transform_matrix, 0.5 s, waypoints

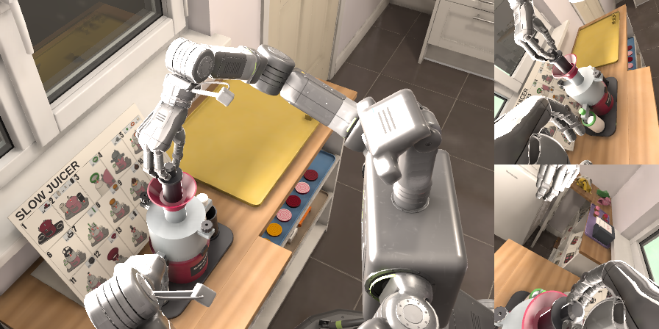R 507 -26 1160, -2 3 -100, 50 86 2, 18, tips 15 30 124, 24 63 125, 6 63 125, -10 43 55, -22 42 51. L 461 262 1153, 0 -1 -100, -20 98 -1, 32, tips 15 -23 124, 24 -70 125, 6 -70 125, -10 -40 66, -22 -39 59. Base. Camera 261 667 1957, 8 -67 -74, -99 -13 0
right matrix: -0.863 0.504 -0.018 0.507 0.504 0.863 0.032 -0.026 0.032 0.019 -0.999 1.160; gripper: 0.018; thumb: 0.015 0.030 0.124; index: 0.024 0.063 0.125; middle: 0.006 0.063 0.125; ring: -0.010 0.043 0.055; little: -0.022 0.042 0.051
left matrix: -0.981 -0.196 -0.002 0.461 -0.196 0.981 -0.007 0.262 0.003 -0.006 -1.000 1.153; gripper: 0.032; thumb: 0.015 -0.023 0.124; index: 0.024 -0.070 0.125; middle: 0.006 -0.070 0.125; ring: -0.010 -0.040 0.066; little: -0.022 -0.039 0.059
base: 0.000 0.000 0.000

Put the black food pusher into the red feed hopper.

right matrix: -0.863 0.505 -0.009 0.507 0.505 0.863 0.014 -0.026 0.015 0.008 -1.000 1.108; gripper: 0.005; thumb: 0.018 0.047 0.119; index: 0.023 0.055 0.122; middle: 0.006 0.056 0.122; ring: -0.010 0.044 0.055
left matrix: -0.981 -0.195 0.001 0.461 -0.195 0.981 -0.006 0.261 0.000 -0.006 -1.000 1.153; thumb: 0.015 -0.024 0.124; little: -0.021 -0.039 0.059
base: 0.000 0.000 -0.001
